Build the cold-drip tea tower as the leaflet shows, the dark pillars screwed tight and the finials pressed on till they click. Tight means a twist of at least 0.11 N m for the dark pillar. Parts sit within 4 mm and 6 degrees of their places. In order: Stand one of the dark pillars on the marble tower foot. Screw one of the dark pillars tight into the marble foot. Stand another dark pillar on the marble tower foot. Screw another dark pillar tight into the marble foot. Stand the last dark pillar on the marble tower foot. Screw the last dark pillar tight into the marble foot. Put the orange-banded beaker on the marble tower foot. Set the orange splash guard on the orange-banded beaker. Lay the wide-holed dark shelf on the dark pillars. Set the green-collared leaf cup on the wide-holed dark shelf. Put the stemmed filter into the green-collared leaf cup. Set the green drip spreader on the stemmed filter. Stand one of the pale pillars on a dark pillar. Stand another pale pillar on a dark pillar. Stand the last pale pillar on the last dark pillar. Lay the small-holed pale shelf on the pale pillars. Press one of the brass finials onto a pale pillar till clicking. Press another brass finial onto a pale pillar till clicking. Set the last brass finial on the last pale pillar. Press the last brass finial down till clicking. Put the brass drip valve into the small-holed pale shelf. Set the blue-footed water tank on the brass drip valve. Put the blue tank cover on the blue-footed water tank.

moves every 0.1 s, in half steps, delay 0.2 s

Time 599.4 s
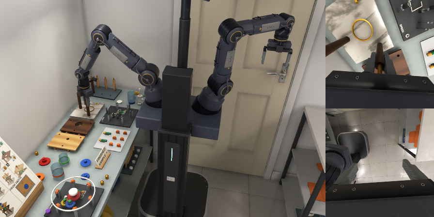C534 R652665605500600500597500478110e580610576 L381761647500600500566500424019e420637631

hold
L502498501500494500500
L502498501500456500500
L502498501500412500500
L502500501500390500500
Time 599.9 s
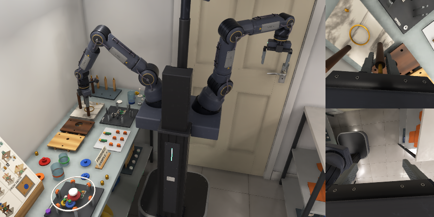C534 R652665605500600500597500478110e580610576 L381761647500600500553500415029e419637629

L503500499500384500500
L501498498500384500500
L500498500500386500500
L500498500500386500500
L503500499498388499500
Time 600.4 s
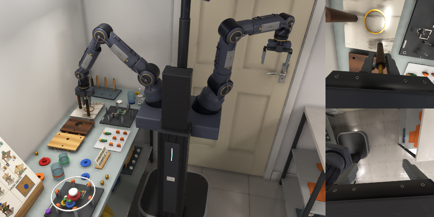C534 R652665605500600500597500478110e580610576 L381761647500600500599500488029e421637635

L503498499498388499500
L502498501500388500500
L500498500500386500500
L501500498500388500500
L500500500500384500500
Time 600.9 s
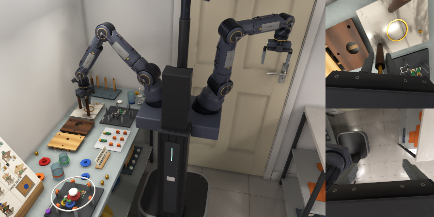C534 R652665605500600500597500478110e580610576 L381761647500600500554500584029e423637644

L503500499500384500500
L502498501500388500500
L503498499500386500500
L500498500499386502500
L501500498500386500500
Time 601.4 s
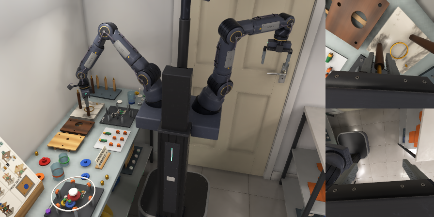C534 R652665605500600500597500478110e580610576 L381761647500600500455500589029e425639652

L501500498500388500500
L500498500500394500500
L502498501500432500500
L501498498500474500500
L501498498
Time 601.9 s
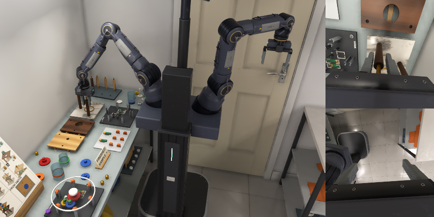C534 R652665605500600500597500478110e580610576 L381761647500600500401500512029e428642660

L501500498500500500471
hold
hold
hold
hold
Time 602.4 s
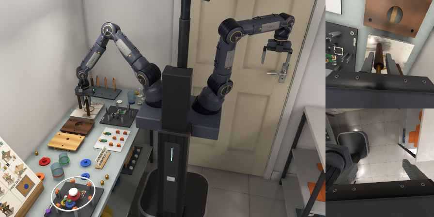C534 R652665605500600500597500478110e580610576 L381761647500600500400500507029e428642661

L497498501
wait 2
L497498501499518502500
L497498501499538502500
L498498499500568500500
L498500499500594500500
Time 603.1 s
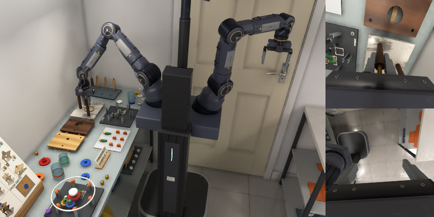C534 R652665605500600500597500478110e580610576 L381762647500600500400501508019e428642661

L498498499500608500500
L498498499500612500500
L498498499500612500500
L498498499500612500500
L498498499500612500500
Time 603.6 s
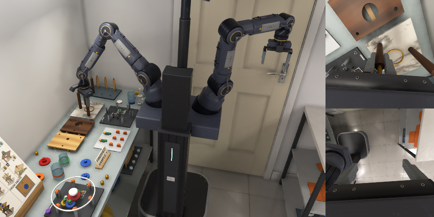C534 R652665605500600500597500478110e580610576 L381762647500600500439500579019e426639654

L498498499500610500500
L498498499500610500500
L498498499500610500500
L498498499500610500500
L498498499500608500500
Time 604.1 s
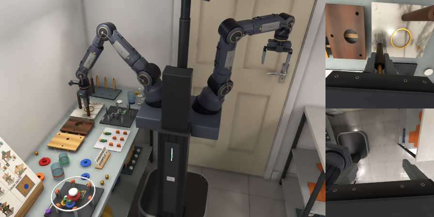C534 R652665605500600500597500478110e580610576 L381762647500600500534500594019e424637646

L498498499500610500500
L498498499500610500500
L498498499500610500500
L498498499500610500500
L498498499500610500500
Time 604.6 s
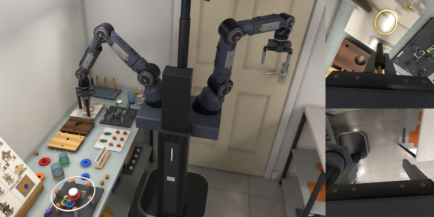C534 R652665605500600500597500478110e580610576 L381762647500600500597500523019e422637639

L498498499500610500500
L498498499500610500500
L498498499500606500500
L498498499500566500500
L499498502500530500500
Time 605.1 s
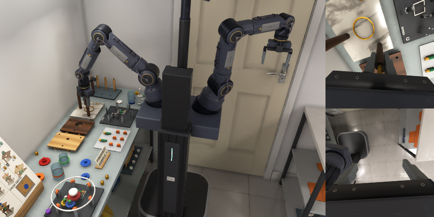C534 R652665605500600500597500478110e580610576 L381762647500600500572500431020e420637631

hold
hold
L502498501500500500512
hold
hold
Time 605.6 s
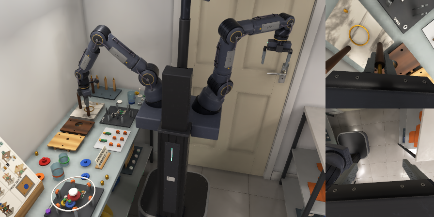C534 R652665605500600500597500478110e580610576 L381762646500600500549500413019e419637629

hold
L500498500
L501488498
L503476499
L503458499
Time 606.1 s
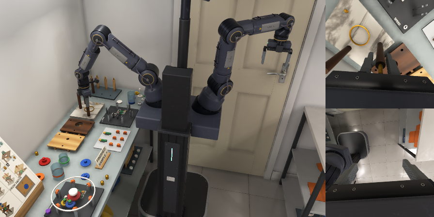C534 R652665605500600500597500478110e580610576 L381761647500600500549500413031e419637629

L502446501
L500438500
L501436503500498500500
L500432513500490500500
L499434529500478500509
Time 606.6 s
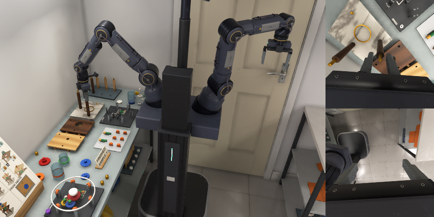C534 R652665605500600500597500478110e580610576 L381749647500600500549500413031e425631628

L494454555500458500500
L492480581500440500500e493508526
L491500597500430500500e480522535
L491506601500426500500
L491508601500424500500
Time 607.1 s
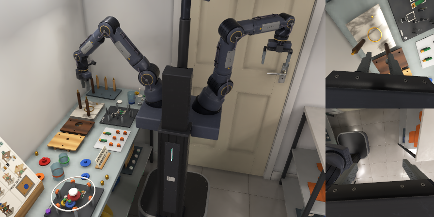C534 R652665605500600500597500478110e580610576 L379738660500600500576500435040e431626631

L491508601500422500500
L491508601500422500500
L491508601502422501500
L491508601502422501500
L491508601500424500500
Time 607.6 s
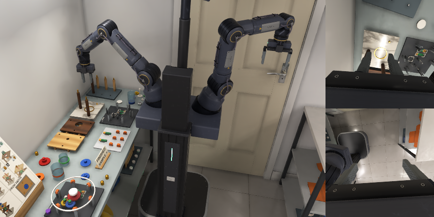C534 R652665606500600500597500478110e580610576 L377740684500600499600500490040e426635645

L491506601500424500500
L491506601499424502500
L490506598501424503500
L492508590502430501500
L494504569502446501500
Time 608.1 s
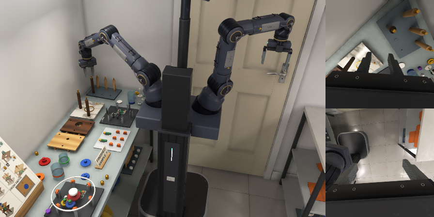C534 R652665606500600500597500478110e580610576 L374742713500600499579500561040e424648663

L496502547502464501500
L497498523502480501500
L499498506
hold
L501498498500500500500
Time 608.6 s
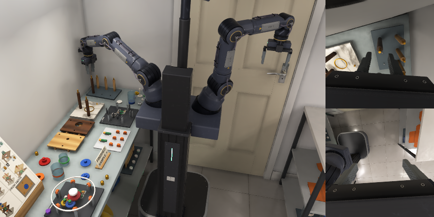C534 R652665606500600500597500478110e580610576 L373744727500600500552500585040e425661674

hold
hold
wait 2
L502496496
L500496496
hold
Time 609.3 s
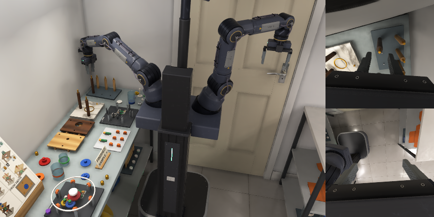C534 R652665606500600500597500478110e580610576 L372744727500600500552500586040e425661674

hold
hold
L503508499
L503518499
L503534499
L501544498
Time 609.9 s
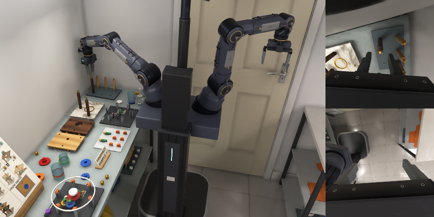C534 R652665606500600500597500478110e580610576 L372744727500600500552500586040e425661674

L501554498
L501554498
L501554498
L501550498
L501538498
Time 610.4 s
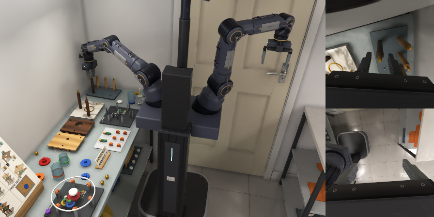C534 R652665606500600500597500478110e580610576 L372756727500600500552500586040e423668676

L501524498
L501510498
hold
hold
L501496498500500500460
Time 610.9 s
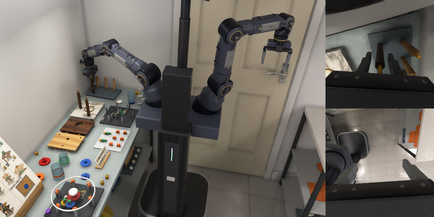C534 R652665606500600500597500478110e580610576 L372765727500600500552500586040e422674677

hold
hold
hold
hold
hold
hold
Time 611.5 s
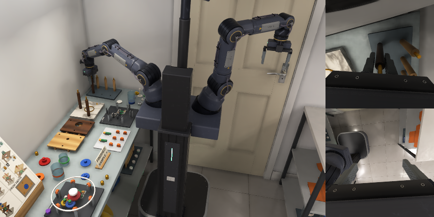C534 R652665606500600500597500478110e580610576 L372765727500600500552500586020e422674677

hold
L501484498
L503468495500498500500
L507448481502492501500
L514440464500482500500
L519450445500472500500
L524474431500464500500e508424462
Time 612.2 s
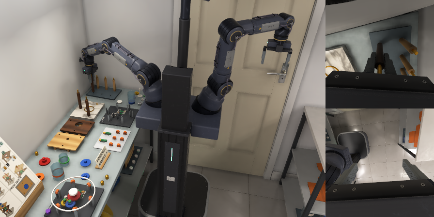C534 R652665606500600500597500478110e580610576 L373762726500600500551500586019e423668675

L528488424500462500500
L528492424500462500500
L528494424500460500500
L528494424498460499500
L527494426498460499500
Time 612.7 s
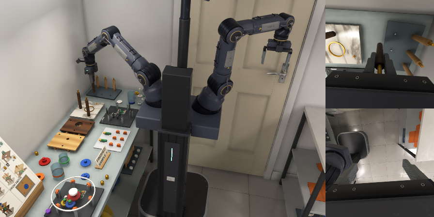C534 R652665606500600500597500478110e580610576 L378753711500600500525500597019e426648666

L525494425500462500500
L526496423500462500500
L525496430500464500500
L519498445500470500500
L514498460500480500500
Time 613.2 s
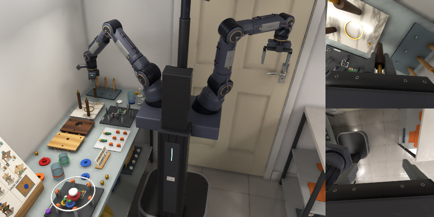C534 R652665606500600500597500478110e580610576 L386752689500600500485500599019e431637659

L507498481498490499500
L504498493
hold
hold
hold
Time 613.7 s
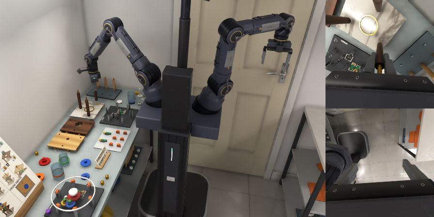C534 R652665606500600500597500478110e580610576 L389752681500600499470500595019e432634656

hold
L502500501
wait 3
L499508497502500501500
L499518497
L499526497
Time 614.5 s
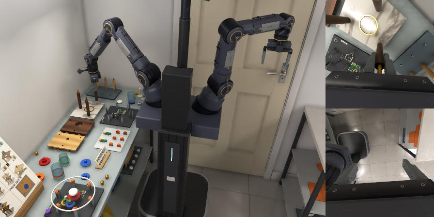C534 R652665606500600500597500478110e580610576 L389752681500600500470500595019e432634656

L498528499
L498522499
L501516498
L501512498
L501512498
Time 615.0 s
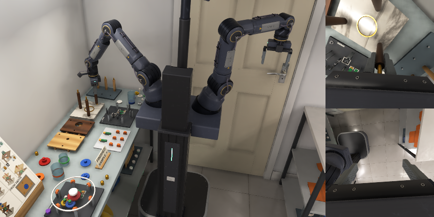C534 R652665606500600500597500478110e580610576 L388759681500600500470500595019e430637658

hold
hold
hold
L501502498500516500500
L501502498500536500500
L501502498500566500500
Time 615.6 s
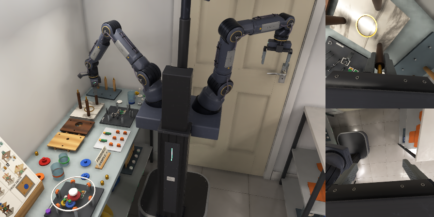C534 R652665606500600500597500478110e580610576 L388761681500600500470500595019e429639658

L501502498500590500500
L499502497500604500500
L499502497500606500500
L499502497500604500500
L499502497500606500500e481506468
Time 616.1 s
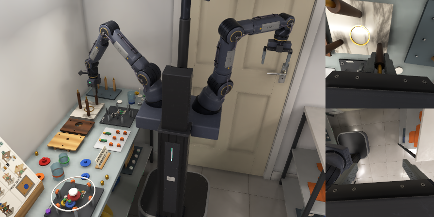C534 R652665606500600500597500478110e580610576 L388761681500600500531500595019e426639654

L499502497500606500500
L499502497500608500500
L499502497500604500500
L499502497502606501500
L499502497502606501500
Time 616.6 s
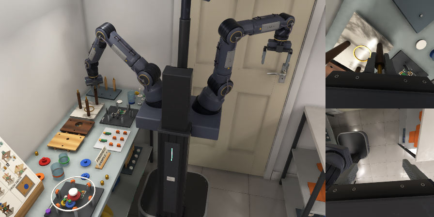C534 R652665605500600500597500478110e580610576 L388761681500600500592500540019e422640647

L499502497499606502500
L499502497501606503500
L499502497502606501500
L499502497499606502500
L499502497501608503500
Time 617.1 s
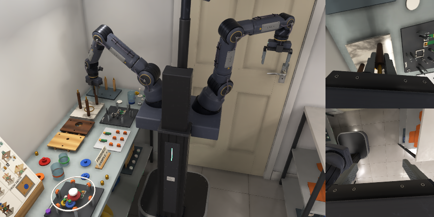C534 R652665606500600500597500478110e580610576 L389761681500600501581500441019e419641641

L497502496501606503500e482514470
L498502499499600502510
L496502498502564501500
L498502499502526501500
hold
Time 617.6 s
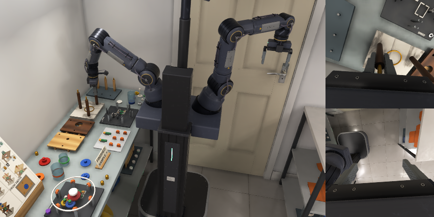C534 R652665605500600500597500478110e580610576 L389761681501600500502500400019e415644635

L502498501499494502500
L501498498499456502500
L501498498500414500500
L503498499501392498500
L501498498500388500500
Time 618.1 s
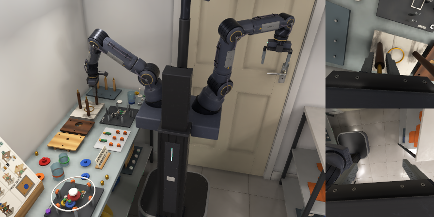C534 R652665605500600500597500478110e580610576 L388761681500600500503500400029e415644635

L501498498500386500500
L502498501500386500500
L500498500500388500500
L500498500500386500500
L501498498501388498500e512496520
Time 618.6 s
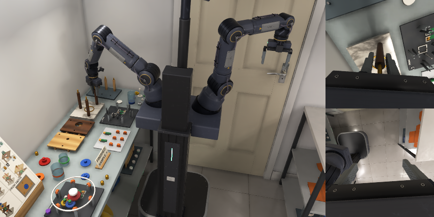C534 R652665606500600500597500478110e580610576 L388761681500600501586500448029e419641642

L503498499501388498500
L503500499500388500500
L502498501500386500500
L501498498500386500500
L501498498501388498500
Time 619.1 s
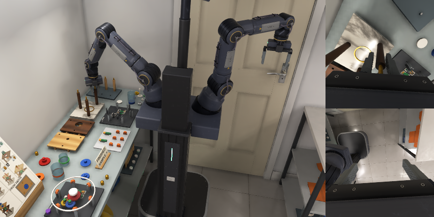C534 R652665605500600500597500478110e580610576 L388761681500600501589500546029e423640649

L501500498501390498500
L500500500500386500500e513500522
L500498500500386500500
L501498498501388498500
L501498498501386498500
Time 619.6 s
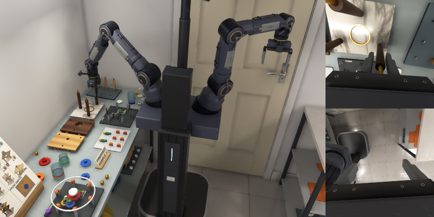C534 R652665606500600500597500478110e580610576 L388761681500600501507499600029e427639655

L503500499500388500500
L503500499500388500500
L501498498500386500500
L501498498501388498500
L501498498501390498500
